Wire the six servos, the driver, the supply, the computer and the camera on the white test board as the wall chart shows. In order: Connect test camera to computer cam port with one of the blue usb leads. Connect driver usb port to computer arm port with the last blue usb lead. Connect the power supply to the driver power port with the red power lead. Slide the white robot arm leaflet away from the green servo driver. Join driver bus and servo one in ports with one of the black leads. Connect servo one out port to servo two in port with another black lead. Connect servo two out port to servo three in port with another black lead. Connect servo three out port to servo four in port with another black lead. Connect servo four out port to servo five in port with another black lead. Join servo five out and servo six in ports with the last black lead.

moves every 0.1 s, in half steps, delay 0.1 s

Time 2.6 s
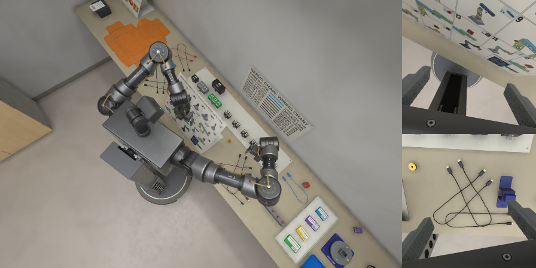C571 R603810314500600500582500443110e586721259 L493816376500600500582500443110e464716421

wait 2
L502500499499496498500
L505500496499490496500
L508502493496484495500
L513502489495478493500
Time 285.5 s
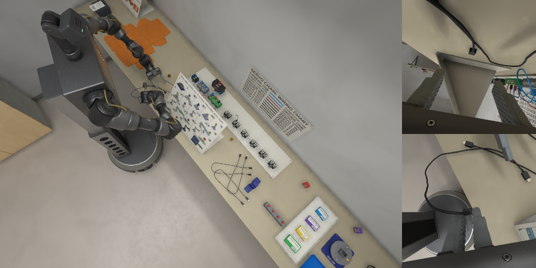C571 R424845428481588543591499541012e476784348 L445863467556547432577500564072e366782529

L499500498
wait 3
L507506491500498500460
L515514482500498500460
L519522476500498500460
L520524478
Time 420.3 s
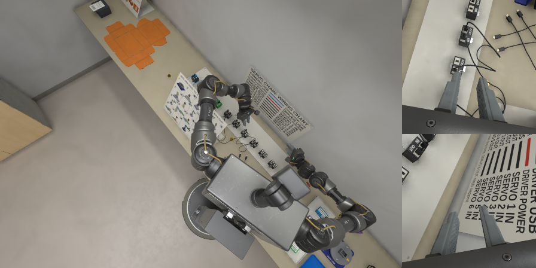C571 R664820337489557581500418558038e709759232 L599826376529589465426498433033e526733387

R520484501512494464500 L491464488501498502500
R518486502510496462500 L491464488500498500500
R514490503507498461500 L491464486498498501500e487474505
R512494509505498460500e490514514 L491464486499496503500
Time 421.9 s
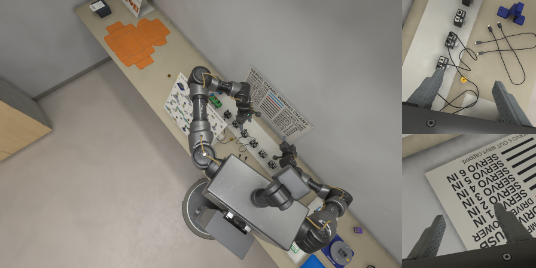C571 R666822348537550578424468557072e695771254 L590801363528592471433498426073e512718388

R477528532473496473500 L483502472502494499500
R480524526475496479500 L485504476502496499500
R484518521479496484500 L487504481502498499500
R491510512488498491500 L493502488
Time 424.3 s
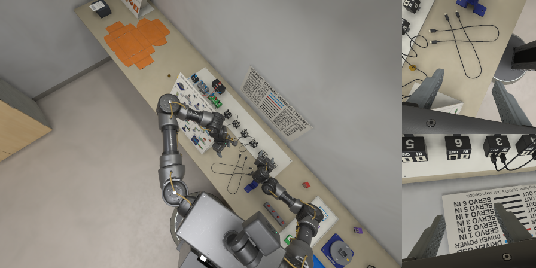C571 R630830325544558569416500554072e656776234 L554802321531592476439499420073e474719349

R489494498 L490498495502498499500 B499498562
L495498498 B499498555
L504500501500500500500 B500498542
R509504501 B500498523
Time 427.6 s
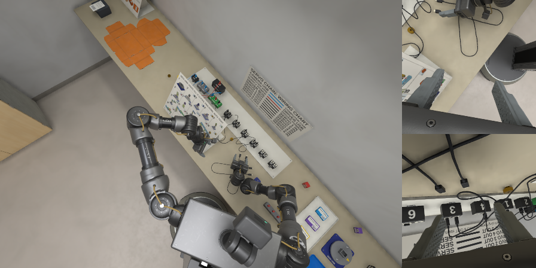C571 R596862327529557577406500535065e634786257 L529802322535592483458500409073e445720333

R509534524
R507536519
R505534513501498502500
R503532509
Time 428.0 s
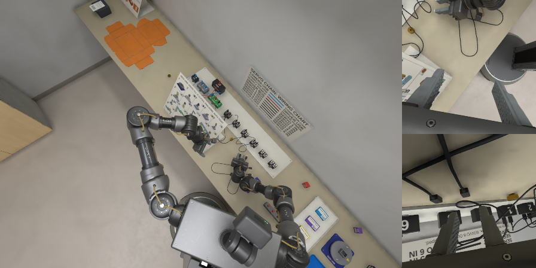C571 R598869333528557577406500534030e630790255 L529802322535592483458500409073e445720333

R502526506
R499522503
R500516500
R500510500
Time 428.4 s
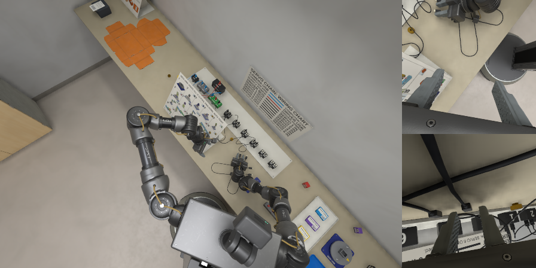C571 R598875334527557577406500534030e626792254 L529802322535592483458500409073e445720333

hold
R500502500
R500502500500500500470
hold
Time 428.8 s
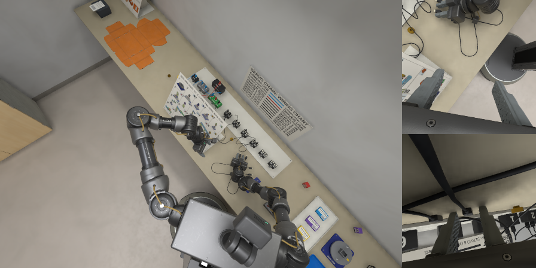C571 R598876334527557577406500534030e625793254 L529802322536592483458500409073e445720333

hold
hold
hold
hold
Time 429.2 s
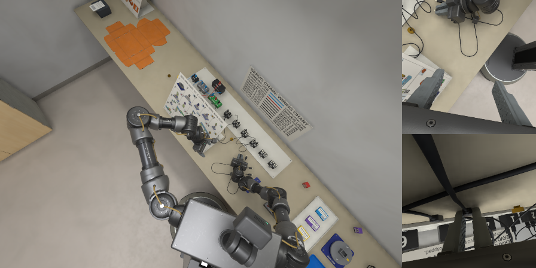C571 R599876334528557577406500534012e625793254 L529802322535592483458500409073e446720333

R498482501
R496462499
R494436496500498500500
R488424491500496500500
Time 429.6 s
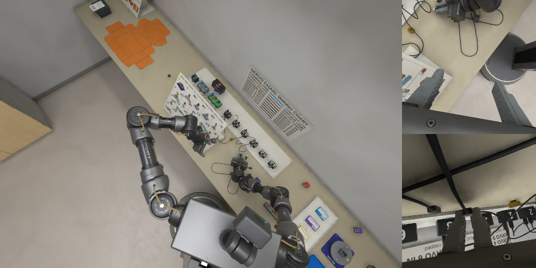C571 R598871334527557577406500533012e628791255 L529802322536592483458500409073e445720333

R479418489500492500500
R465420485500488500500e535464519
R454428485502482499500
R441436485502476499500
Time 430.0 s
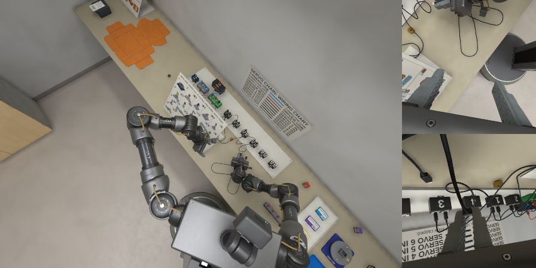C571 R592855331522558579404500527012e637784258 L529802322535592483458500409073e445720333

R431444487500470500500
R423452487500466500500
R419466489500462500500
R420478491500462500500
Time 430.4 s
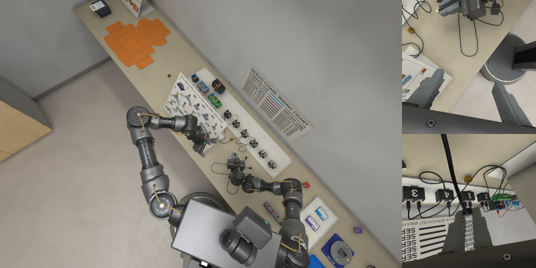C571 R578844328505557582400500506012e639777264 L529802322536592483458500409073e445720333

R418490491500460500500
R418500491500460500500
R419516493500460500500
R419528493498460501500
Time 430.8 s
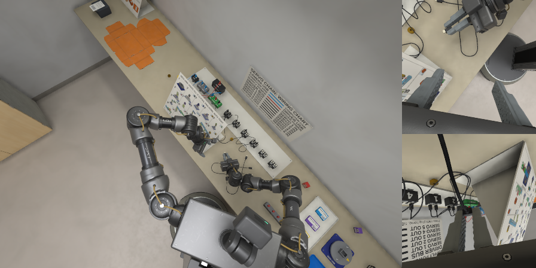C571 R562843327483557580402500478012e637774267 L529802322535592483458500409073e445720333

R423542492498462501500e467518502
R429552492498466501500e464534488
R440562494501474502500e458542483
R450570497501478502500
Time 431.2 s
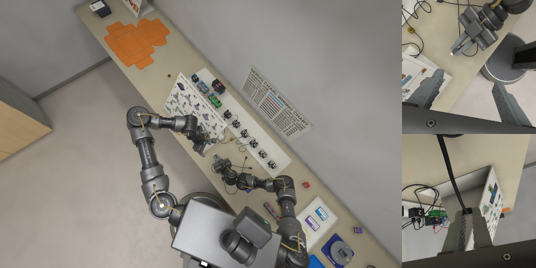C571 R546852325463558573411500455012e630777268 L529802322535592483458500409073e445720333

R465572498500486500500
R475568501500490500500e455546470
R485558501e464542466
R496546499500498500500e471530474
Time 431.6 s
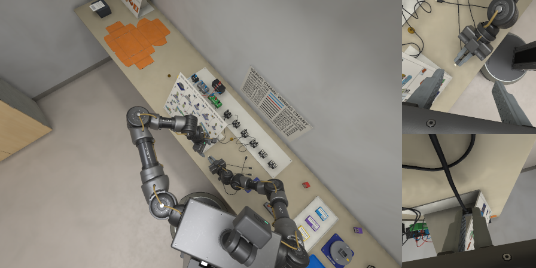C571 R539866325456557569416500446012e620786264 L529802322536592483458500409073e445720333

R500534500
R500528500
R500522500
R500518500
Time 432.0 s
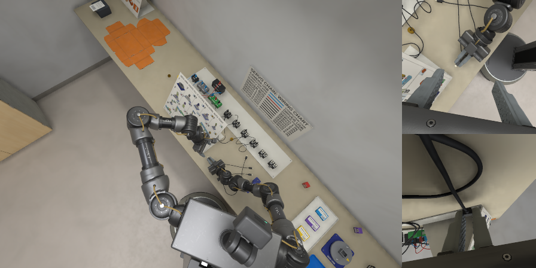C571 R539873325455557569416500446012e615791260 L529802322535592483458500409073e445720333

R500514500
R500510500
hold
R502502499500500500518
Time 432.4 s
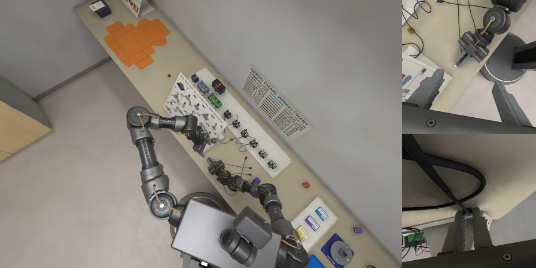C571 R539876325455557569416500446012e612792258 L529802322535592483458500409073e445720333

hold
hold
R500500500
R501498497
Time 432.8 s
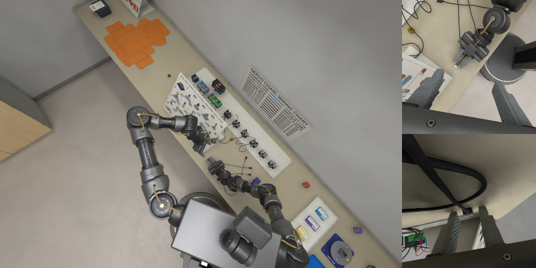C571 R539876325455557569416500446030e612792258 L529802322535592483458500409073e445720333

R504480492
R509460488
R512450485
R511450483
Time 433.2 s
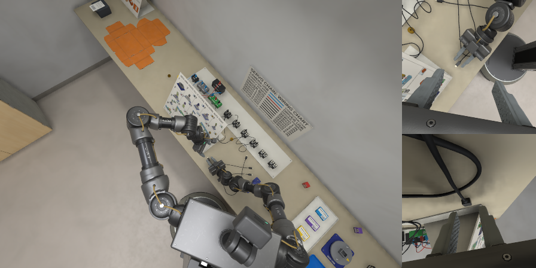C571 R540871324456557569416500446030e616791259 L529802322536592483458500409073e445720333

R511448483
R509452484
R507470489
hold
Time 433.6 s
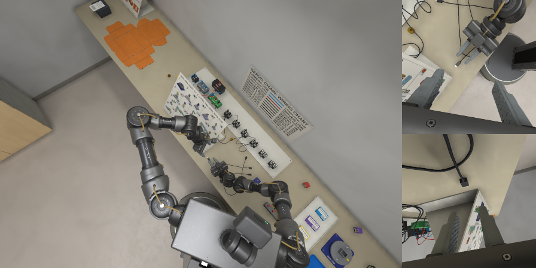C571 R542861320456557569416500446030e625786262 L529802322536592483458500409073e445720333

hold
hold
hold
R503492501498502505500 L491504503504508501500
R505486502496506512500 L480510509511516500500
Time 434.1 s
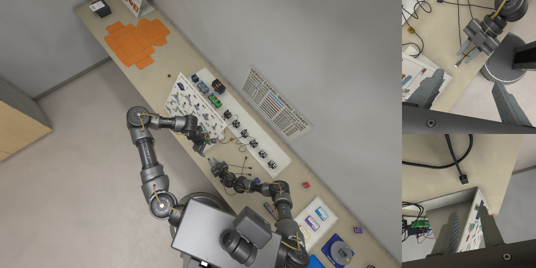C571 R542860320456557569416500446030e627785262 L529802322535592483458500409073e445720333

R509478507494508519500 L470518517517524500500
R509472507493510522500 L463522520521528499500
R512468510494510524500 L459524521523532500500
R510470509494510525500 L461524521523532500500
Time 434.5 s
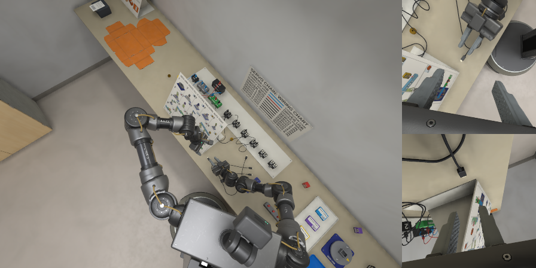C571 R544856322453555569414488451030e630785261 L523805325533593488445509417073e442720331

R512470510492512526500 L463524522523532500500
R512468510492512526500 L463524522523532500500
R512468510492510526500 L464524519523532500500
R512468510494510525500 L466524519523532500500
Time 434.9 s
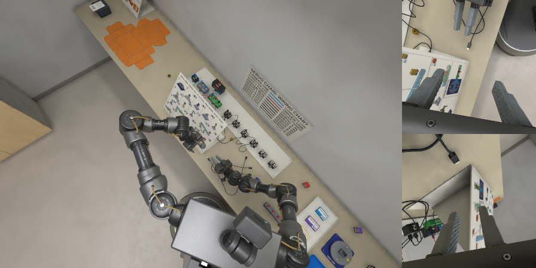C571 R546850324449550570414470459030e635784258 L516810329532595496428521434073e436722329

R512470509494512524500e519496493 L470522517523532500500
R512470510492512524500 L475522518523532500500
R512468510492510526500 L478522515523532500500e476504487
R514468510494510525500 L480522516523532500500e478508487
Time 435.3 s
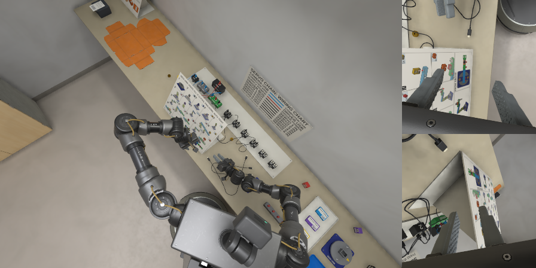C571 R549844326447544572418454467030e639784257 L509815333532595504415530457073e431725325

R514470510494512525500 L482522515523532500500e482514485
R512468509492512526500 L485524512523532500500e482518485
R512468510492512524500 L489522510523532500500
R512468510492510524540 L493522509523532498500
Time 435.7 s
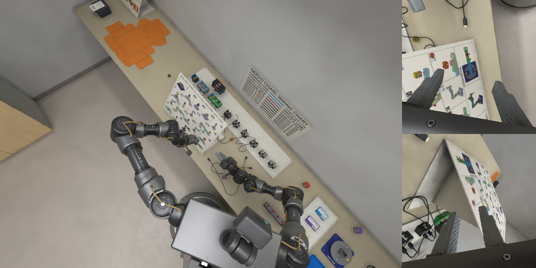C571 R551837328445538574425438476030e643784254 L506820336533594512408535483073e427727323

R512468510494510525540 L496522508523532498500
R515470512494510525540 L500522506523532500500
R514470510492512526527 L504522505523532500500
R514468510492512526500 L508522504523532500500
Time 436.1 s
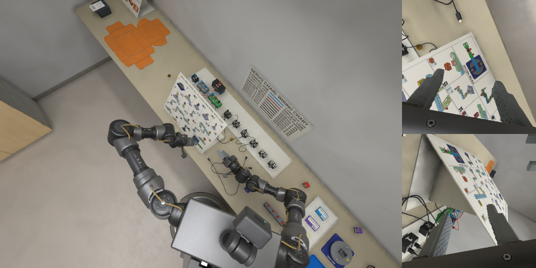C571 R554831330444532576436425485060e646784252 L505824338537591519407536510073e424731320

R514470510492512524500 L510522503523534500500
R515468512494510524500 L513520502523534500500
R512468510494510525500 L517520500523532498500
R514468510494512525500 L521522499523532498500
